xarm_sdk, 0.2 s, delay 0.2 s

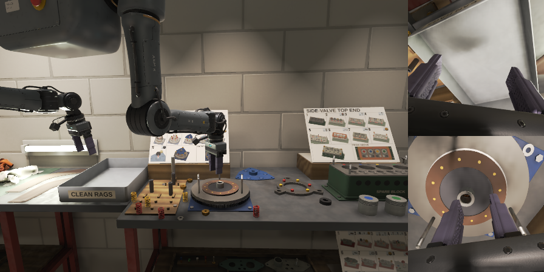R 389 -317 112, 1 0 -100, 64 77 1, 40. L 203 199 207, 19 -6 -98, 28 96 0, 94. Base. Camera -474 -597 419, 92 35 -18, 35 -94 -2
right.set_servo_cartesian([388.9, -317.3, 111.9, 179.6, 0.4, 140.2])
right.set_gripper_position(358)
left.set_servo_cartesian([203.3, 198.7, 206.8, -179.8, 11.3, 164.0])
left.set_gripper_position(850)
base.move(0.0, 0.0, 0.0)

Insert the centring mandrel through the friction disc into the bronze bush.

right.set_servo_cartesian([413.9, -232.7, 135.2, 179.9, 0.1, 149.7])
right.set_gripper_position(298)
left.set_servo_cartesian([203.4, 199.0, 206.9, -179.8, 11.3, 164.0])
base.move(0.1, 0.0, 0.0)
